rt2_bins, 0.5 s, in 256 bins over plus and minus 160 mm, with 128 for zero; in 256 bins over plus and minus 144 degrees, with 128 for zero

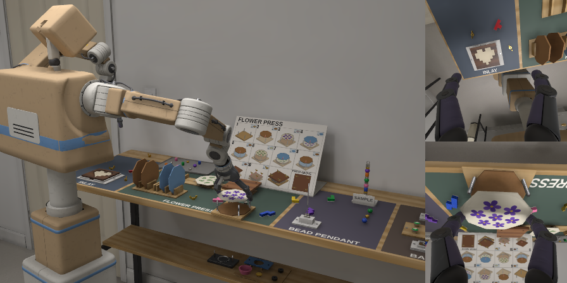R 402 -477 72, 49 8 -87, -15 99 1, 112, tips 0 -65 146, 0 64 147. L 370 176 261, 0 0 -100, 0 -100 0, 126, tips 0 75 146, 0 -74 147. Base. Camera -869 -1413 692, 75 61 -26, 63 -78 -1

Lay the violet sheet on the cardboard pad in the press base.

0 128 130 128 128 128 128 59 128 129 129 128 128 128 128 128 128 128 128 128 0 128 128 128 128 128 128 128 128 128
